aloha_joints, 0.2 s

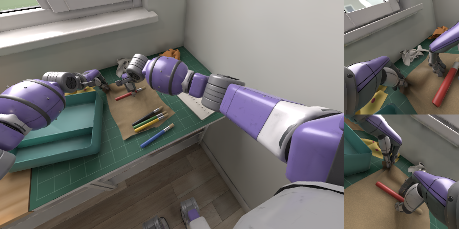R joints 82 16 -64 66 37 -55 37, 651 -23 17, -1 9 -100, 98 21 0, 29, tips 15 25 124, 21 69 126, 4 69 125, -12 70 121. L joints 89 22 -72 51 67 -29 11, 717 87 35, 14 -23 -96, -93 30 -21, 0, tips 20 -42 126, 22 -54 127, 6 -41 122, -13 -47 122. Torso joints 429. Base. Head -23 56. Camera 152 -28 499, 51 -22 -83, -40 -92 0
[1.548, 0.381, -1.256, 0.891, 1.177, -0.514, 0.187, 0.00, 0.020, -0.042, 0.126, 0.022, -0.054, 0.127, 0.006, -0.041, 0.122, -0.013, -0.047, 0.122, 1.427, 0.278, -1.110, 1.150, 0.640, -0.966, 0.650, 0.30, 0.015, 0.025, 0.124, 0.021, 0.069, 0.126, 0.004, 0.069, 0.125, -0.012, 0.070, 0.121, 0.429, 0.000, 0.000, 0.000, -0.409, 0.983]

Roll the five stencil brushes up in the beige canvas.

[1.548, 0.381, -1.256, 0.891, 1.177, -0.514, 0.186, 0.00, 0.020, -0.082, 0.106, 0.019, -0.028, 0.115, 0.005, -0.038, 0.120, -0.013, -0.047, 0.122, 1.434, 0.284, -1.105, 1.168, 0.644, -0.985, 0.653, 0.31, 0.015, 0.024, 0.125, 0.021, 0.069, 0.126, 0.004, 0.069, 0.125, -0.012, 0.070, 0.121, 0.429, 0.000, 0.000, 0.000, -0.409, 0.983]
